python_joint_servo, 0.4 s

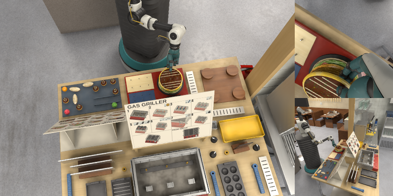R joints 11 20 92 -9 -90 -123, 438 -497 88, 43 -83 -37, -25 28 -93, 3, tips 15 38 123, 23 57 124, 6 55 125, -10 43 56, -22 42 51. Torso joints 413. Base. Camera 701 -1223 1538, -19 32 -93, 88 47 -2
arm.servo_j([0.191, 0.354, 1.613, -0.161, -1.579, -2.150])
arm.gripper.move(0.003)
arm.move_thumb(0.015, 0.038, 0.123)
arm.move_index(0.023, 0.057, 0.124)
arm.move_middle(0.006, 0.055, 0.125)
arm.move_ring(-0.010, 0.043, 0.056)
arm.move_little(-0.022, 0.042, 0.051)
torso.move(0.413)
base.move(0.000, 0.000, 0.000)

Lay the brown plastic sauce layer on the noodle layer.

arm.servo_j([0.303, 0.461, 1.552, 0.180, -1.764, -2.187])
arm.gripper.move(0.000)
arm.move_thumb(0.015, 0.059, 0.114)
arm.move_index(0.021, 0.050, 0.121)
arm.move_middle(0.006, 0.048, 0.122)
arm.move_ring(-0.011, 0.043, 0.056)
arm.move_little(-0.021, 0.041, 0.051)
